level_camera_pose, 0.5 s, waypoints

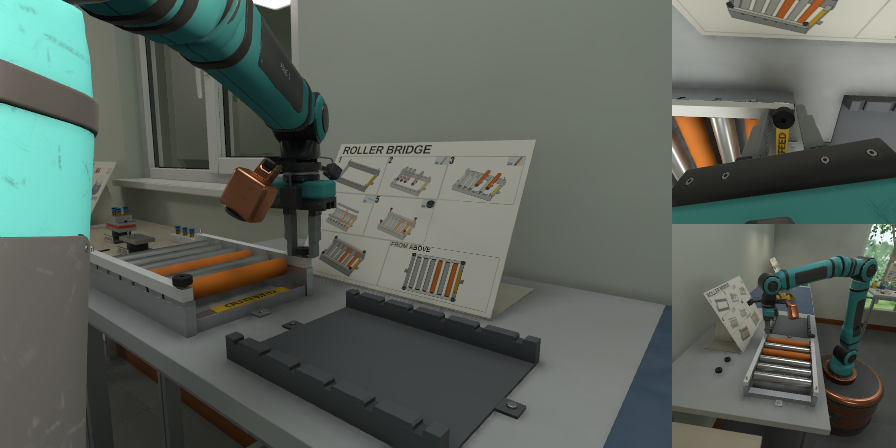R -59 169 745, 0 100 0, 89 0 -45, 33. Camera 248, 0 16 99, 100 1 0
R485542436500600500589500455033

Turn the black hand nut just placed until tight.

R485542436500600500575500433000
